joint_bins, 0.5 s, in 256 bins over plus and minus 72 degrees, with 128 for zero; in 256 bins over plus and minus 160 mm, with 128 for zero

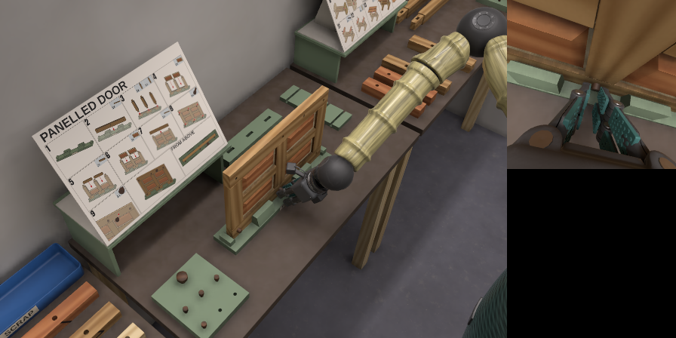R joints 115 38 50 122 -125 -60 100, 736 -137 42, 57 -4 -82, -6 -100 0, 16. Torso joints 561. Camera 285 661 1187, 38 -54 -75, -81 -58 0

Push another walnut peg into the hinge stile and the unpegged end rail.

128 129 128 133 127 125 130 59 128
